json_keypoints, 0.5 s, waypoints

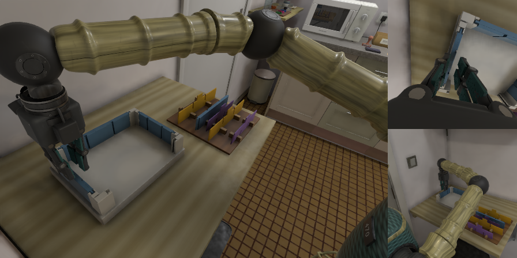R 777 244 109, 0 1 -100, -5 -100 -1, 20. Camera 427 373 471, 36 -69 -63, -84 -53 10
{"arm": {"points": [776.5, 242.3, 228.7, 777.9, 263.6, 108.9, 775.8, 223.6, 108.4]}}

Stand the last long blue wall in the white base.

{"arm": {"points": [738.5, 52.1, 242.2, 727.1, 69.5, 122.3, 748.0, 35.3, 122.1]}}
